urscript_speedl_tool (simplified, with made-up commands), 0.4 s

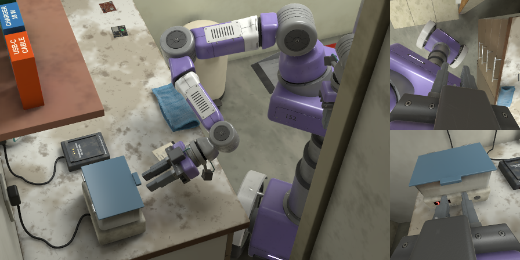R -73 1235 952, -85 42 -33, -36 0 93, 27. L 386 1087 1037, 0 100 0, -100 0 -5, 27. Camera 2164, 3 74 68, 100 -4 0

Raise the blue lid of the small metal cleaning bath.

right: speedl(in_tool([0.092, -0.005, 0.019, -0.01, -0.08, -0.01]), a=5)
right: rq_move(182)
left: speedl(in_tool([0.000, 0.000, 0.000, 0.00, 0.00, 0.00]), a=5)
left: rq_move(181)
